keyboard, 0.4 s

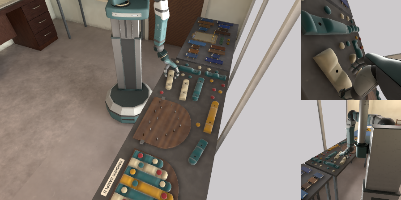R 177 957 1114, -7 91 -41, 98 -1 -20, 57, tips 15 11 124, 21 82 125, 4 83 125. Base. Camera 997, 2 74 67, 100 -2 0

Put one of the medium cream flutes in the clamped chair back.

> a1 f20 s1 x23 thumb 0 13 0 index 0 -13 0 middle 0 -12 0
